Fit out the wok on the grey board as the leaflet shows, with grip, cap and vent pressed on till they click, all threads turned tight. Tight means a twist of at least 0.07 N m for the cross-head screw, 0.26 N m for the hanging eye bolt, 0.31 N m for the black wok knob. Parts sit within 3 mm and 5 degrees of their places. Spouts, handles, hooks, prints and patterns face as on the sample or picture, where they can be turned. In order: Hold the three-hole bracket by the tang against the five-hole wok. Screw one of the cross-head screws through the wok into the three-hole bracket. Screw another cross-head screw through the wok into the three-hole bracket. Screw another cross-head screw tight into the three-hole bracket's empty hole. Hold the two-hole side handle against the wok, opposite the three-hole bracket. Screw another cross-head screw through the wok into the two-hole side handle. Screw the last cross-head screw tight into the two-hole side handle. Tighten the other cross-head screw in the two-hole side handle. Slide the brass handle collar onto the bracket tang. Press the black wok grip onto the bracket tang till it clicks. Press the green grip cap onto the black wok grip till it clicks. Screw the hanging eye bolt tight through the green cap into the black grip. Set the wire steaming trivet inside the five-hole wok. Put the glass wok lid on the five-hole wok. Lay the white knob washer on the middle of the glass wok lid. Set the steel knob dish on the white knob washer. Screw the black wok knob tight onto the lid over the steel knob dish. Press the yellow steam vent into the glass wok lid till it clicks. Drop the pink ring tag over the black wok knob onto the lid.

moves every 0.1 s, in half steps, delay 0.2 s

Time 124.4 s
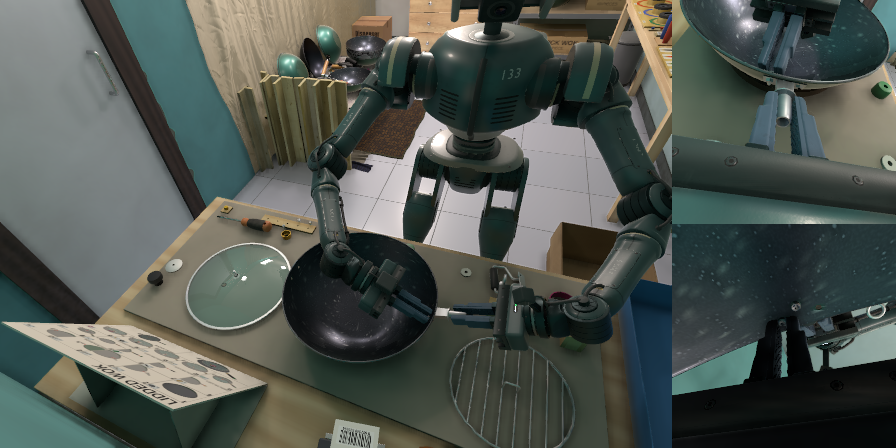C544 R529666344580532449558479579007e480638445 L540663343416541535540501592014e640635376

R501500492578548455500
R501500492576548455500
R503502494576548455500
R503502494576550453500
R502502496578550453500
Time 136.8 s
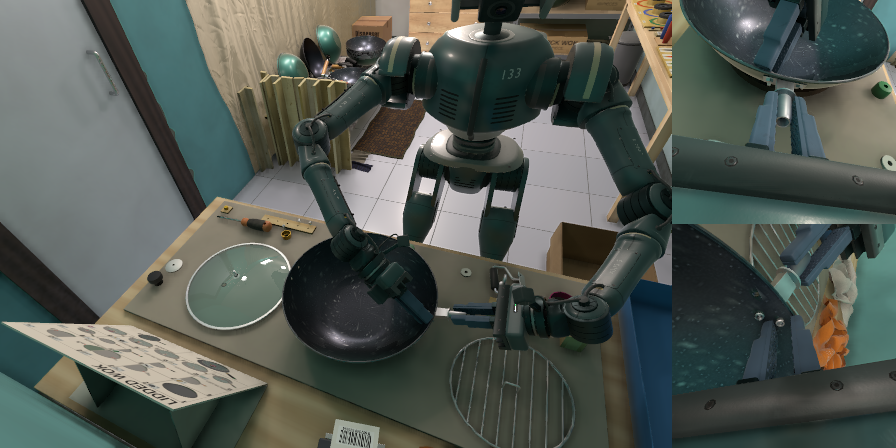C544 R528668343566549443530414459015e473620444 L540663343416541536540501592014e640635376

R502498498422454543500
R504498502424454545500
R504498502422454545500
R504498500422454543500
R504498500422454543500
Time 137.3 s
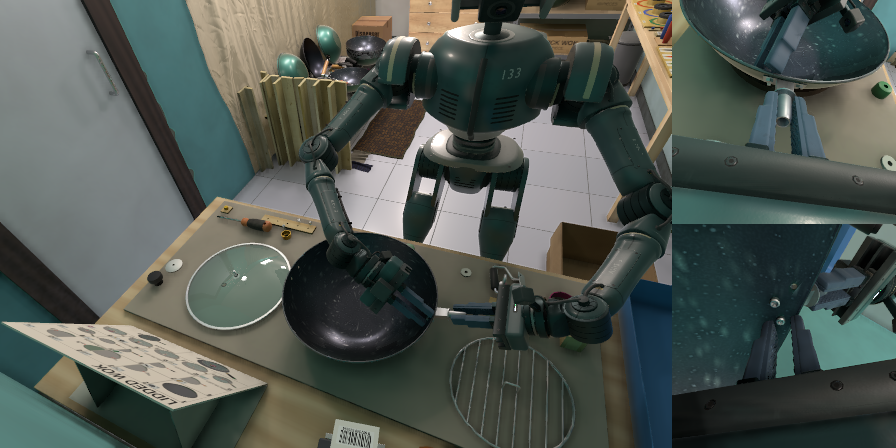C544 R529666343573537443563432538015e476634447 L540663343416541535540501592014e640635376

R506496501425454541500
R508498501433460536500
R508496499444468530500
R508496499466480516500
R508494497487492507500
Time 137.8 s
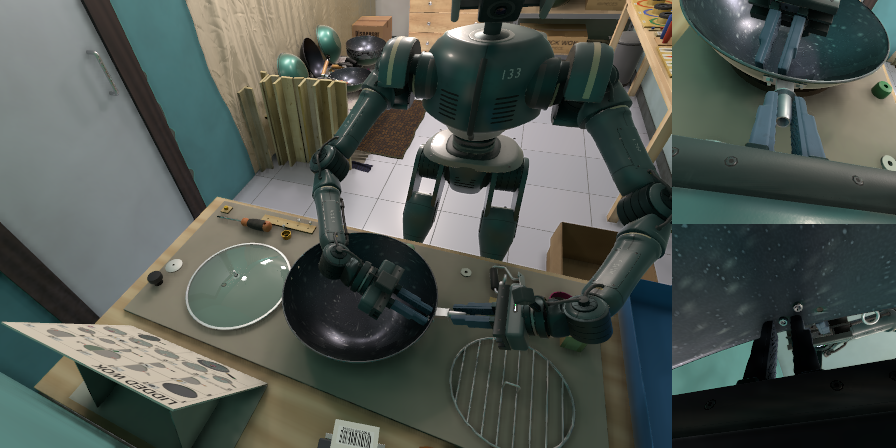C544 R529667344582532453550499587015e482640444 L540663343416541535540501592014e640635376

hold
hold
R506496497498500498496
hold
R508496499500498500497
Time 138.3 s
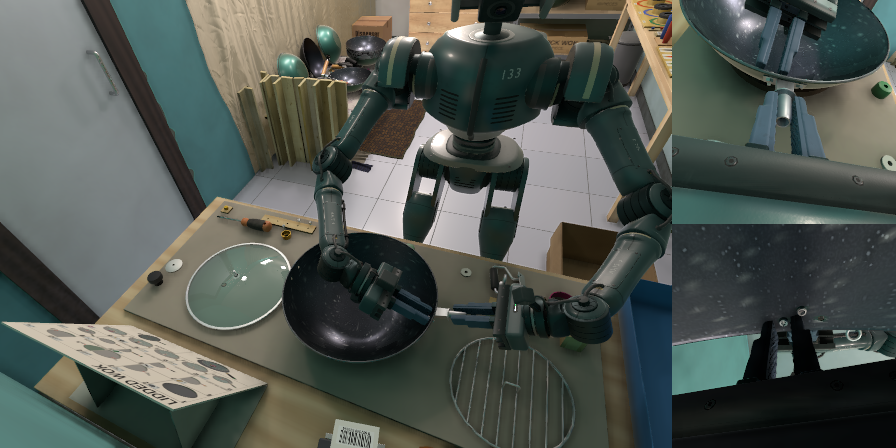C544 R529667344584532455542516589015e483640443 L540663343416541535540501592014e640635376

R508496499500498500500
R504498496500500500497
hold
hold
hold
